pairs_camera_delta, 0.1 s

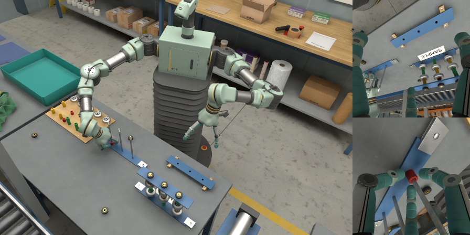R -348 133 1430, 23 39 89, 56 -81 21, 28, tips 0 -21 145, 19 12 147, -19 11 147. L 113 80 1212, -24 74 62, 79 52 -32, 142, tips 0 82 147, 71 -41 147, -71 -41 147. Base. Camera 1136, 5 -71 -70

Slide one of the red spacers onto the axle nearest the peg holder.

R: position x=+1 y=-8 z=-9 rotation rx=+0.0 ry=-0.1 rz=-0.1 grip=+8 thumb thumb_x=+0 thumb_y=-12 thumb_z=+4 index index_x=+0 index_y=+0 index_z=+0 middle middle_x=+0 middle_y=+0 middle_z=+0 | L: position x=+0 y=+0 z=+0 rotation rx=+0.0 ry=+0.1 rz=-0.1 | base forward=+0 left=+0 turn_left=+0.0
